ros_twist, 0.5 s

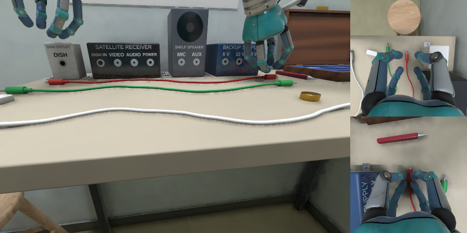R 566 -253 34, 19 -45 -88, -69 57 -44, 16, tips 0 -16 122, 14 0 121, 0 14 121, -14 0 121. L 532 222 110, -4 45 -89, 64 70 32, 38, tips 0 26 123, 26 0 123, 0 -26 123, -26 0 123. Base. Head -3 23. Camera 174 -5 70, 92 -5 -39, -5 -100 0

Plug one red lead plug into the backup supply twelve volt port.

right_twist: {linear: {x: 0.001, y: 0.000, z: -0.022}, angular: {x: -0.02, y: 0.00, z: 0.00}}
right_gripper: {position: 0.024}
right_thumb: {thumb_x: 0.000, thumb_y: 0.000, thumb_z: 0.000}
right_index: {index_x: 0.000, index_y: 0.000, index_z: 0.000}
right_middle: {middle_x: 0.000, middle_y: 0.000, middle_z: 0.000}
right_ring: {ring_x: 0.000, ring_y: 0.000, ring_z: 0.000}
left_twist: {linear: {x: 0.000, y: 0.000, z: 0.000}, angular: {x: 0.00, y: 0.00, z: 0.00}}
left_gripper: {position: 0.038}
left_thumb: {thumb_x: 0.000, thumb_y: 0.000, thumb_z: 0.000}
left_index: {index_x: 0.000, index_y: 0.000, index_z: 0.000}
left_middle: {middle_x: 0.000, middle_y: 0.000, middle_z: 0.000}
left_ring: {ring_x: 0.000, ring_y: 0.000, ring_z: 0.000}
cmd_vel: {linear: {x: 0.000, y: 0.000}, angular: {z: 0.000}}
head: {pan: 0.00, tilt: 0.00}
